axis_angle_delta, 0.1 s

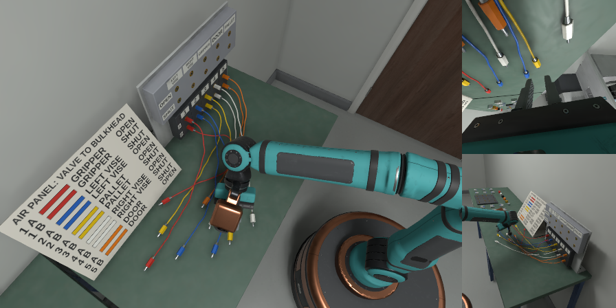R 558 329 69, -33 56 -76, -86 -50 0, 23. Camera 429 518 897, 29 -39 -87, -78 -62 2

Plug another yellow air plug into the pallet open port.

position: -0.2 0.3 -0.9; rotation: -0.04 0.05 1.00 1.0
